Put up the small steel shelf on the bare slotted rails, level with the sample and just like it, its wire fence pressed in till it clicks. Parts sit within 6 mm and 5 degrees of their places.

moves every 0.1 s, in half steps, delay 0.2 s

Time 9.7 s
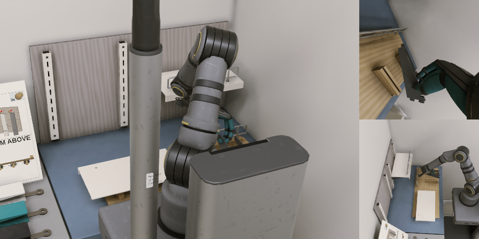C532 R540714569516591463591501541000t513533603i517546604m503544604e524618517

R380476514500432500500e466476473
R366476514500426500500e467478472
R365476513500424500500
R365474513499424502500
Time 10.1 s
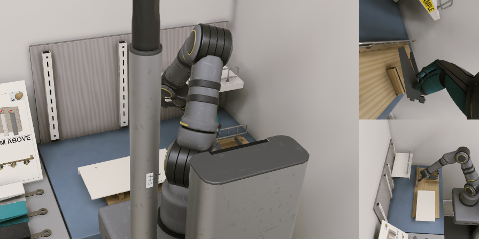C532 R527712571525591468578500563000t513533603i517546604m503544604e520615514

R365474513499424502500
R365474513499424502500
R367476512501424503500
R372476512501424503500
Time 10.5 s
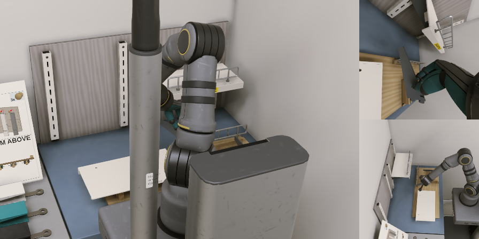C532 R506708573536591481545501589000t513533603i517546604m503544604e515612510

R375476511501422503500
R379478511499422502500t499506498i500496499m501497499e493496492
R384480511499422502500
R389480510499424502500
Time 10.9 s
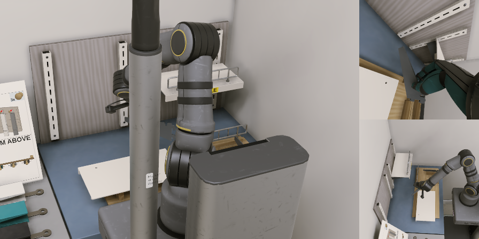C532 R485704575540592498504501600000t513533603i517546604m503544604e511611506

R393480510499424502500
R397482507499424502500
R403484508501422503500
R408486508501422503500
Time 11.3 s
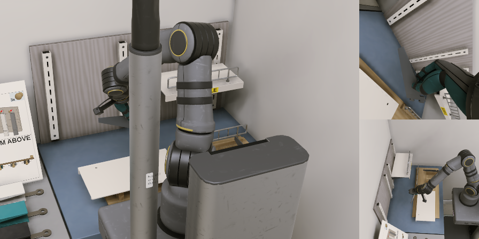C532 R467701577537592514462502592000t513533603i518545604m504544605e511610506

R414486509499422502500e518514530
R417486508499424502500e526522541
R422488507499424502500e537532555
R427490507499424502500
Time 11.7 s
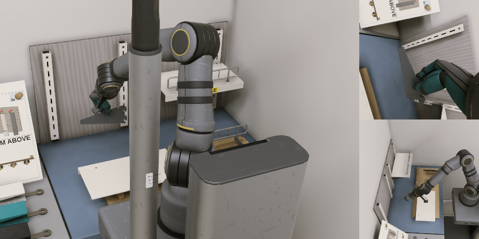C532 R452699578528592528427502568000t513533603i518545604m504544605e512611508

R431490507499422502500
R435490509499422502500
R437490508499422502500
R437490508499422502500
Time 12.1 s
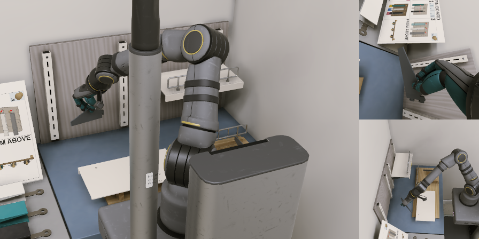C532 R439698579514592536405502531000t513533603i518545604m504544605e518618519

R436492510499422502500
R435492511499422502500
R434494515499422502500
R433496519499426502500
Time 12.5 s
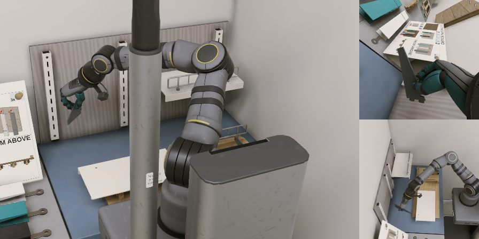C532 R428696580498593538401502489000t513533603i518545604m504544605e525635534

R440500532499442502500t500507498i499495498
R452504540499462502500
R469504533502480501500
hold
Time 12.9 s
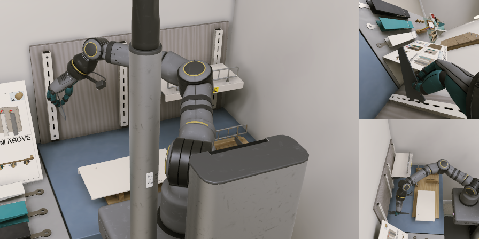C532 R417696584484593533412501453000t513533604i517545604m504544605e515652543

R496500507
hold
hold
hold
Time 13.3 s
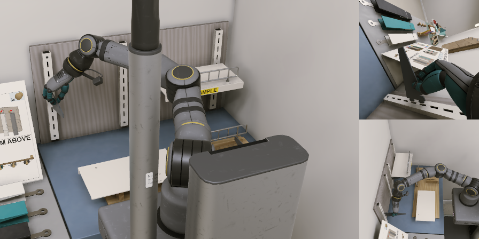C532 R414696587482593533415501448000t513533604i517545604m504544605e508656543

hold
hold
R502496501
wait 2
R503498499
hold
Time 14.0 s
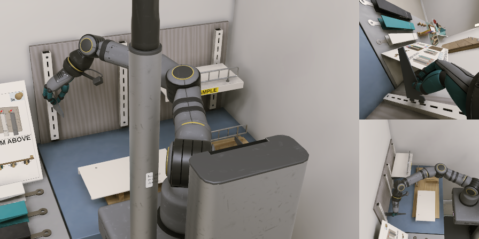C532 R414696587482593533415502448000t513533604i517545604m504544605e508656543

hold
Rt501507497m500497499
hold
hold
Rt500507498
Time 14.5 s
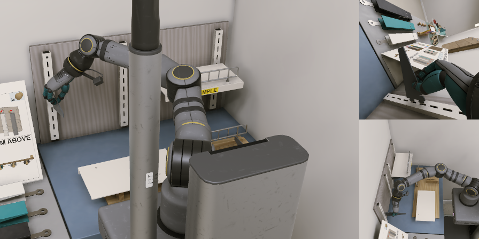C532 R414696587482593533415502448000t513533603i517545604m504544605e508656543

hold
Rt499507498
hold
hold
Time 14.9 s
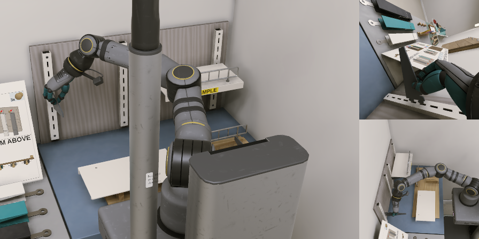C532 R414696587482593533415502448000t514533604i517545604m504544605e508656543

hold
R501498503498498504500
R499498506499498506500
R498498508
R496498507
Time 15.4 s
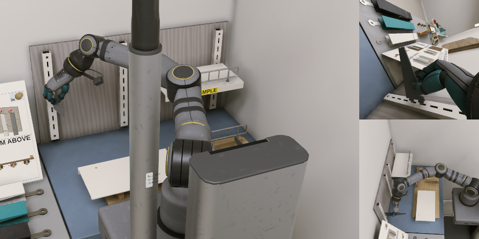C532 R414696587481593533415501448000t513533604i517545604m504544605e508656543

hold
R499498502
hold
hold
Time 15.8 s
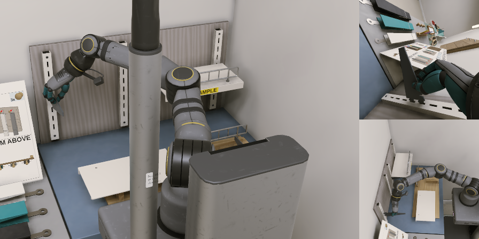C532 R414696588479592532415499447000t513533604i517545604m504544605e508657544

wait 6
R500498500502500501500
hold
R501498503
Re499508502
R501498503
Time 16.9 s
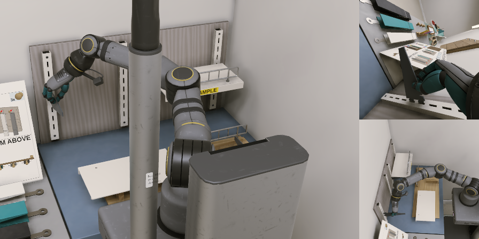C532 R413696589479592533415499447000t513533604i517545604m504544605e508657544

hold
hold
R500498500
R499498502
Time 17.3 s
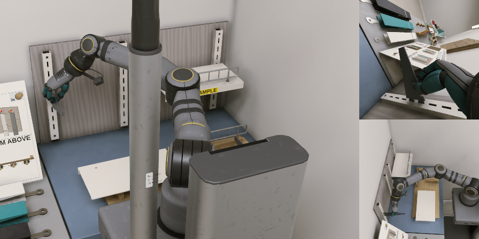C532 R413696589479592533415499447000t513533604i517545604m504544605e508658544

hold
R500498504
hold
hold
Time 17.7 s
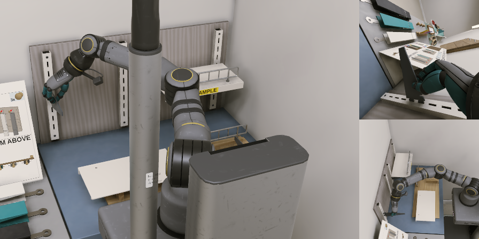C532 R413696589479592533415499447000t513533604i517545604m504544605e507658544

hold
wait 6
R500498504
R497498510500502500500
R496498512
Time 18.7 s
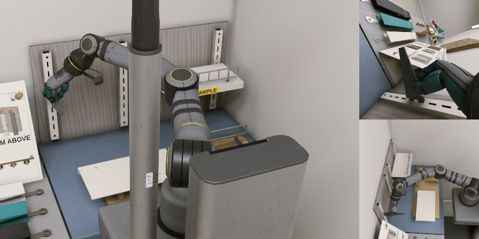C532 R413696590479592533415499447000t513533604i517545604m504544605e507658544

R496500512
R496502507
R497506505
R499510502
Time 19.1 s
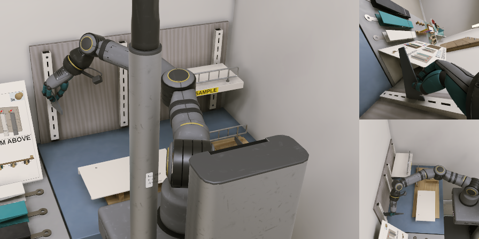C532 R412696591479592533415499448000t513533604i517545604m504544605e505659544

R502512501
R502510501
hold
hold
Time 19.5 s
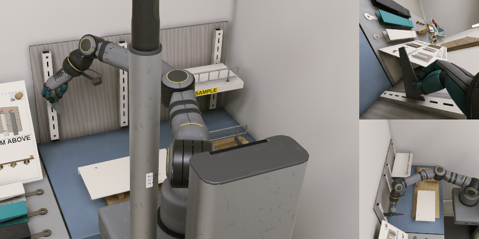C532 R412698591479592533415499448000t513533604i517545604m504544605e504659544

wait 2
Rt500503499i500498499m500499499
R502496501t499500500i500499500m500499500
Rt500499500i500501500m500501500
R504490497t500498500i500502500m500502500
R508470489t500498500i500503500m500503500
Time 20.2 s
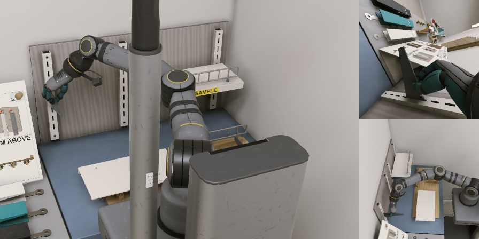C532 R412698592479592533415499448000t513532604i517546604m504545605e505660544

R517448480500504500500t500497500i500503500m500503500
R539442477500522500500t500491500i500509501m500511500
R559452477500542500500t500487500i500513501m500514500
R575472481500560500500e603426470
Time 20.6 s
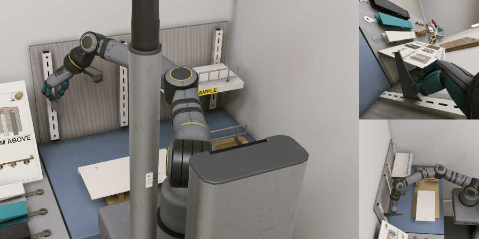C532 R414693590479592534414499449006t513530604i517549604m504548605e507657544

R583490484500568500500i501506500e596416455
R585502488500572500500
R584508490499574502500
R584508490497574501500
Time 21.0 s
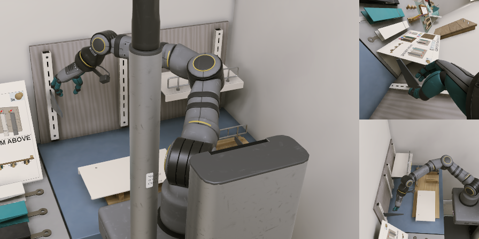C532 R426688587491592539402500479030t513518604i517561605m504561605e521646540

R586508491497574501500
R585508492498574499500
R587508493498574499500e460404400
R590508495500576500500e451418404
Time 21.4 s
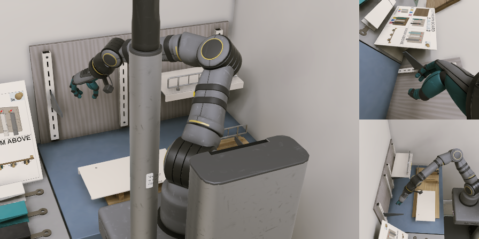C532 R439690586507592539402499519031t513517604i518561605m504561605e527628527

R594508497500576500500e449436412
R598510499500576500500
R599510500500576500500
R604512500500576500500
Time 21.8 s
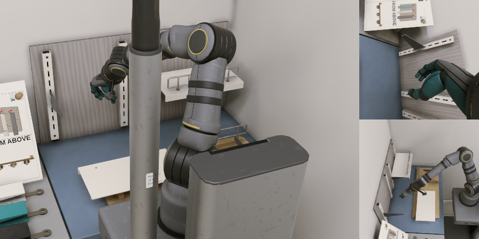C532 R455691585522592533418499557031t513517604i518561605m504561605e521614512

R607514502500576500500
R612516502501576498500
R615518504501576498500
R620520504499576497500
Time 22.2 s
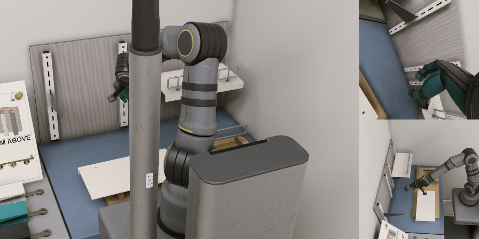C532 R471694584533592521448499586031t513517604i518561605m504561605e515609503

R623522506498574499500
R628524506498574499500e519510524
R631526508500576500500e525514531
R636528508499576497500e528518537
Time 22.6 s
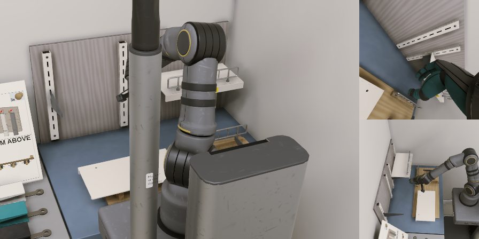C532 R491697585539592505488500599031t513517604i518561605m504561605e515609502

R640530508499576497500e531522541
R642530509499574497500
R644530510501574498500
R644532510500574500500
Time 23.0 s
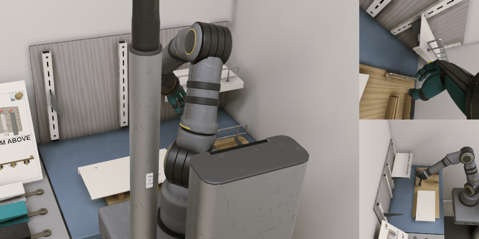C532 R513702586538592488529500596031t513517604i518561605m504561605e519612508

R647532509498574499500
R647532507498574499500e546548551
R644536505499574497500e548554550
R636546499501568498500e549558548
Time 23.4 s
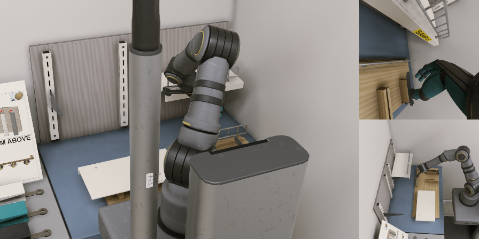C532 R536707587529592473566501575031t513517604i518561605m504561605e524617515

R619558492501558498500
R585562484501538498500
R551560479
R522542484
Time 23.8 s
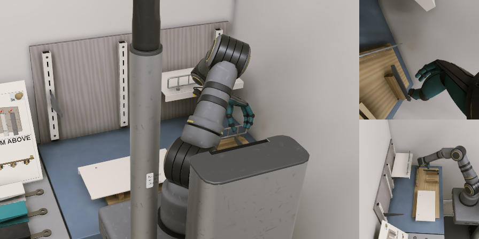C532 R557714586518591464588501547031t513517604i518561605m504561605e532625523

hold
hold
hold
R500500500
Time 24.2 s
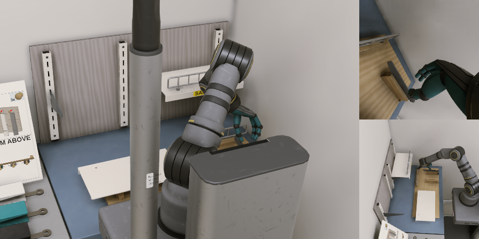C532 R561721584517591463591500542031t513517604i518561605m504561605e535629525

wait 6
R502518492t500504500i500496500m500495500
R506534485498502499500t500509500
R508544480t500504500i500496500m500495500
R507542481t500503500i500496500m500495500
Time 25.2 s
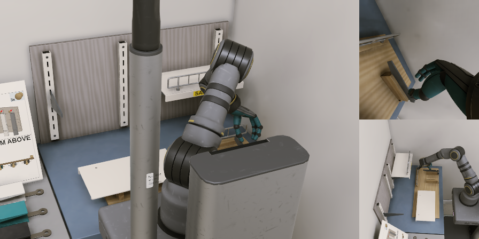C532 R561721584517592463591500542030t513518604i518560605m504561605e535629526

R507538483t500502500i500496500m500495500
R505532487i500496500
R505522491t500503500i500497500
Rt500501500i500499500
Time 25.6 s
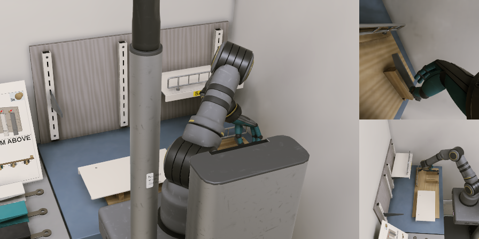C532 R562728581517591462591500541018t513523604i518555605m504554605e535632527

Rt500505499i500496499m500498499
Rt499499500i499500500m499500500
Rt500503499i500498499m500499499
Rt500499501i500501501m500501501
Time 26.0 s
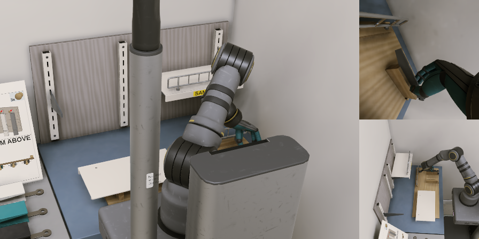C532 R563731579517591462591500541011t513527604i518551605m504551605e536632528

Rt500501500i500499500m500499500
Rt500505499i500497499
R497500501t500500501i500501500m500501500
Rt500499501
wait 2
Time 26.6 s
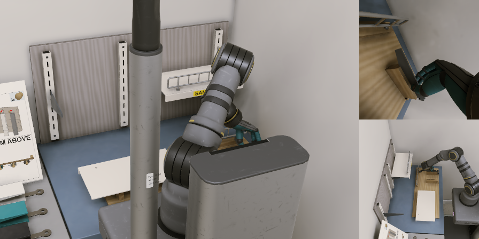C532 R563731579517591463591500541008t513529604i518550604m503551605e536632528

Rt500503500i500498500m500497500
Rt500506500i500496500m500495500
Ri500495500m500495500
Rt500506500i500495500m500495500
Rt500506500i500495500m500495500
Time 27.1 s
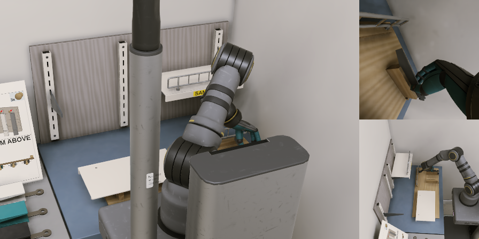C532 R563731580517591462591500541008t513529605i518551605m504550605e536632528

Rt500501500i500495500m500495500
Rt500503499i500497500m500499499
Rt500508497i500497498m500498498
Rt501513495i499496497m500498498
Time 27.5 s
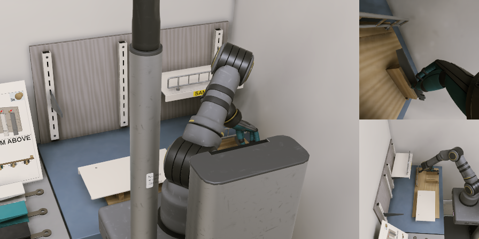C532 R563731580517591463591500541000t513533606i518546606m504546606e535632528

Rt501514495i499494497m500496498
hold
Rt501511496
hold
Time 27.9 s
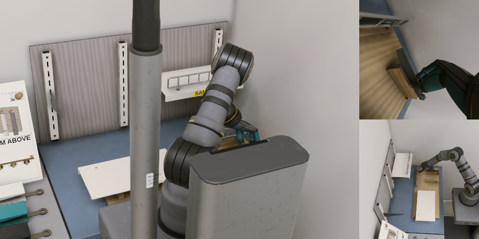C532 R563731579517591462591500541000t513534605i517546605m503546606e536633528

hold
R500478500
R500456500e502476479
R500434500
R502424501
R500426500
R500432500
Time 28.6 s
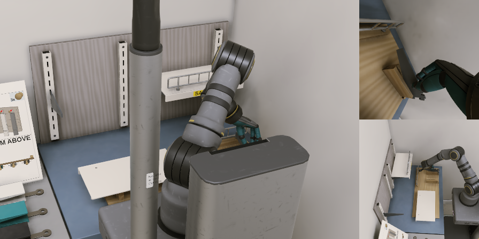C532 R563726579517591463591500541000t513535605i517546605m503546606e536630525

R500452500
R499474502
hold
hold
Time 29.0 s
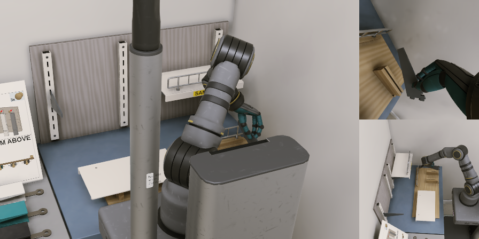C532 R563715579517591463591500541000t513535605i517546605m503546605e534624521

hold
R500498500
R478490502499488502500
R438476506495466502500
R400462511492444503500
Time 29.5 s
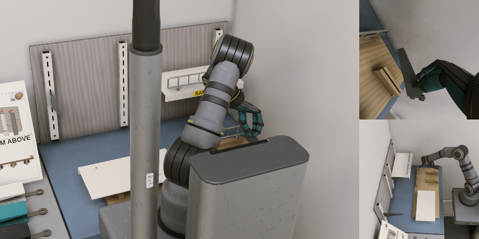C532 R563714580517591463591500541000t513535605i517546605m503546605e534624521

R375456510489430503500e462456460
R371458509491426504500e464458456
R373462506492424503500e465462455
R374466504492424503500
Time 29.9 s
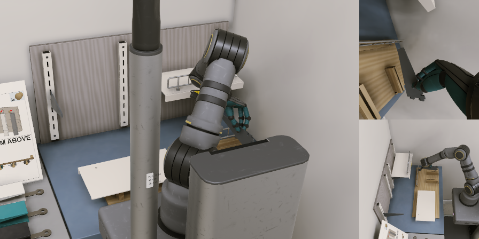C532 R550710581525590465578503562000t513535605i517546605m503546605e529619517

R375470502494424503500
R379472502493426505500
R382476502495426506500
R386478502495424506500
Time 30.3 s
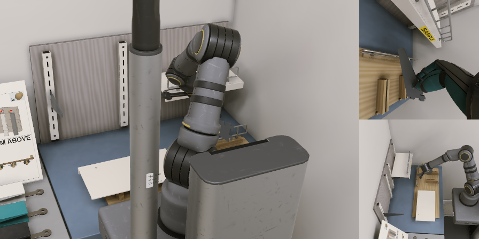C532 R530704582537589474546507589000t513535605i517546605m503546605e523613509

R390480503496424507500
R396484505495424509500
R402486506495424509500
R408488508495426509500e505496487
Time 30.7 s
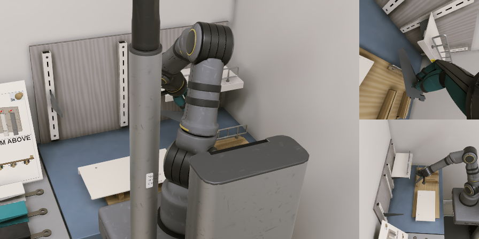C532 R512700582542590488505511599000t513535605i517546605m503546605e519609503

R412488508495426509500e517500498
R418490511497424510500e531506509
R423492514498424508500e545514521
R430492518500424509500
